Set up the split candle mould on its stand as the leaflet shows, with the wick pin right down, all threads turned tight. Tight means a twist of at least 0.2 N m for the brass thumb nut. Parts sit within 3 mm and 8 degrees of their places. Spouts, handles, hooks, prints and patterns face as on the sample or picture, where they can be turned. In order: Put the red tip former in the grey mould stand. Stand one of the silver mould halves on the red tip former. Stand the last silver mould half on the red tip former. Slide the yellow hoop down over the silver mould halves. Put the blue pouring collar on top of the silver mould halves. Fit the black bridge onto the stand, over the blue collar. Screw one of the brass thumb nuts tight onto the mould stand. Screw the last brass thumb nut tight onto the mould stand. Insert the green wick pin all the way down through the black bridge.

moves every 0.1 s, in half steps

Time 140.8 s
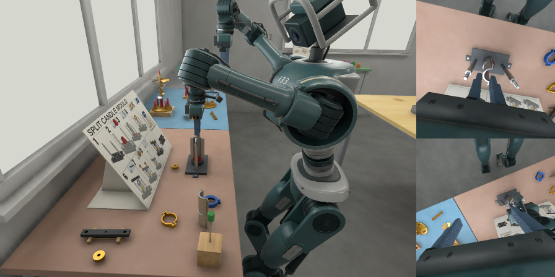C526 R517545502500600500483500401110e554516561 L490603472500600501492501400018e494529400

L504446438500522500500
L507468409498534500500e505478410
L507488389498544500504e507490391
L509502379500552500500e515500383
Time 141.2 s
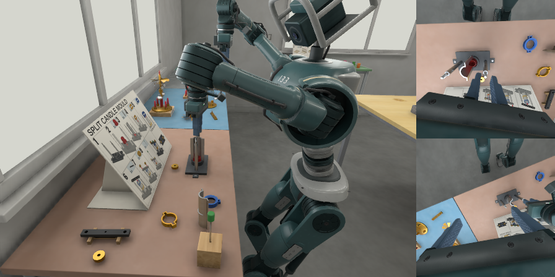C526 R517545502500600500483500401110e554515561 L491597453500600501467501406022e495524383

L509508377500556498500
L509508377500560498500
L509508377498562500500
L509510377498562500500e551524385
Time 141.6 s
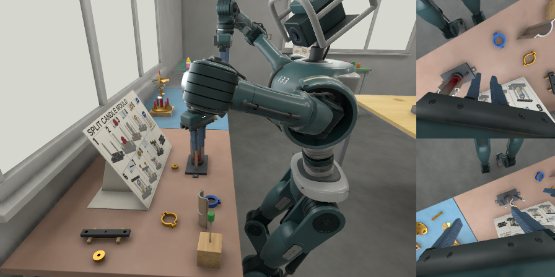C526 R516545502500600500483500401110e554516561 L492598427500600501430501428022e501528357

L509510377498560500500e563526388
L509508379500556500500e574534391
L507508379500548500500e584540397
L507510383500540498500
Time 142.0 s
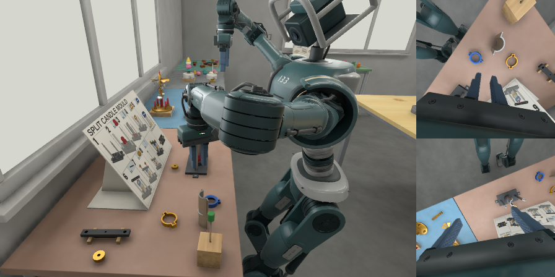C526 R517545502500600500483500401110e554515561 L494600402500600502409501459022e516535334

L508516397498528498500
L505526418
L503530446498504500500
L500528474
